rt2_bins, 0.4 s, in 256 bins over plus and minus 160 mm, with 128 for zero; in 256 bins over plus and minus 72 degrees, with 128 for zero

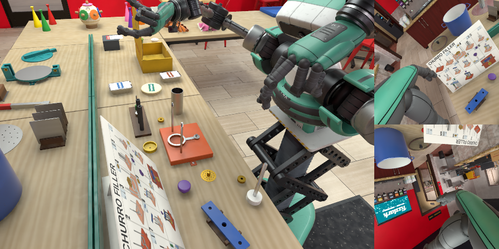R 674 -127 507, 93 -12 34, 28 81 -51, 96, tips 15 -12 123, 23 106 124, 6 106 125, -10 40 66, -21 39 60. L 425 300 460, 1 1 -100, -100 -1 -1, 96, tips 15 12 123, 23 -106 124, 6 -106 125, -10 -40 66, -22 -39 60. Base. Camera 736 607 690, -26 -74 -62, -95 30 4

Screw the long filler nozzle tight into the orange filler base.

0 103 42 62 152 185 91 0 128 128 128 128 128 128 128 128 128 128 128 128 128 128 128 128 128 128 128 128 128 0 128 128 128 128 128 128 128 128 128 128 128 128 128 128 128 128 128 128
